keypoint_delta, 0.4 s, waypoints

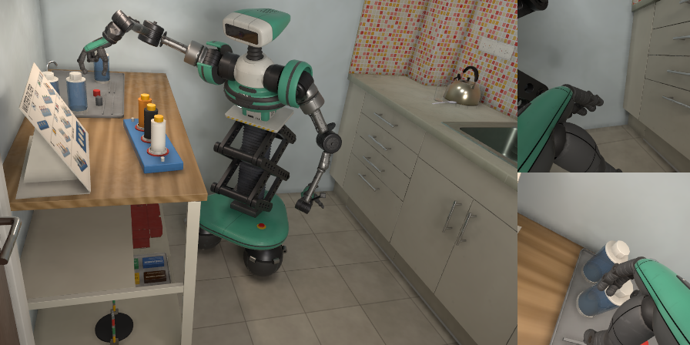R -573 500 1628, -2 100 0, -100 -2 -7, 53, tips 15 12 125, 23 80 126, 7 81 126, -10 41 66, -21 39 60. L 444 1099 1887, 64 55 53, 28 48 -83, 96, tips 15 12 123, 21 -106 124, 4 -106 125, -13 -107 122, -28 -104 102. Base. Camera 1532, 6 47 88, 99 -12 0

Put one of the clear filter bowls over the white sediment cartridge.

R418488544502500475498499526t500500500i500500500m500500500r500500500l500500500 L500500500 B500500500
